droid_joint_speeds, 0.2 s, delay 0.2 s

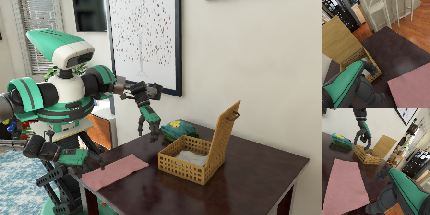R joints 54 79 -50 122 105 -31 -20, 497 -164 826, 10 38 -92, 66 67 35, 80, tips 15 -1 125, 24 94 126, 7 94 125, -10 40 66, -21 39 59. L joints 81 49 -58 119 59 -87 62, 527 112 875, -11 -14 -98, -99 3 11, 60, tips 15 -9 124, 24 -84 125, 6 -84 125, -10 -40 66, -21 -39 60. Torso joints 138. Camera 1264 -603 1352, -63 71 -32, 75 66 -3

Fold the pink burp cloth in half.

[-0.34, -0.17, 0.24, -0.30, 0.85, -0.28, -1.33, 0.17, 0.000, 0.000, 0.000, 0.000, 0.000, 0.000, 0.000, 0.000, 0.000, 0.000, 0.000, 0.000, 0.000, 0.000, 0.000, 0.02, 0.07, 0.02, 0.05, -0.03, 0.06, 0.09, 0.38, 0.000, 0.000, 0.000, 0.000, 0.000, 0.000, 0.000, 0.000, 0.000, 0.000, 0.000, 0.000, 0.000, 0.000, 0.000, 0.003]
